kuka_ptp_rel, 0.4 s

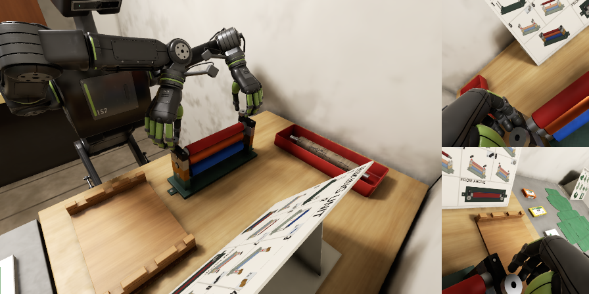R joints 123 -4 -100 85 -81 109 -44, 431 37 983, 0 0 -100, 57 -82 0, 30, tips 15 25 124, 23 72 125, 3 69 124, -13 68 121, -27 70 109. L joints 142 72 -120 120 88 -74 44, 432 307 988, -1 0 -100, -100 5 1, 34, tips 15 -23 124, 22 -73 125, 4 -72 125, -12 -70 122, -27 -72 110. Torso joints 284. Base. Camera 867 -193 1321, -59 55 -60, 67 75 3

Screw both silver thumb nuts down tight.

R: PTP_REL {A1 -1.10, A2 15.06, A3 4.02, A4 19.40, A5 -14.27, A6 -21.06, A7 -35.59}
R: GRIP(30.2)
R: SET_thumb({thumb_x 0.2, thumb_y -2.1, thumb_z -0.6})
R: SET_index({index_x -0.9, index_y 0.2, index_z 0.0})
R: SET_middle({middle_x 1.2, middle_y 0.8, middle_z 0.0})
R: SET_ring({ring_x 0.0, ring_y 2.9, ring_z 0.0})
R: SET_little({little_x 0.1, little_y 2.8, little_z 0.0})
L: PTP_REL {A1 -3.24, A2 -16.10, A3 -0.20, A4 -1.82, A5 -3.18, A6 -21.84, A7 52.48}
L: GRIP(33.4)
L: SET_thumb({thumb_x -0.4, thumb_y -1.2, thumb_z -0.2})
L: SET_index({index_x -0.4, index_y 0.3, index_z 1.0})
